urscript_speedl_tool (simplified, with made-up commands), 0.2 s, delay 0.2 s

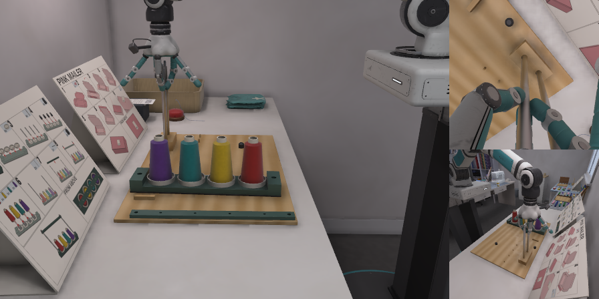R -182 260 1245, 1 100 0, 11 0 99, 8, tips 0 -12 147, 110 -36 132, 7 10 147, -7 9 147, -113 -37 129. Base. Camera 471, 0 35 94, 100 -1 0

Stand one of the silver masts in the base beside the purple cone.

speedl(in_tool([0.003, 0.001, -0.106, -0.03, 0.05, 0.00]), a=5)
rq_move(255)
set_thumb([0.000, 0.000, 0.000])
set_index([-0.008, 0.001, 0.008])
set_middle([0.000, 0.000, 0.000])
set_ring([0.000, 0.000, 0.000])
set_little([0.019, 0.008, 0.016])
set_base([0.000, 0.000, 0.00])
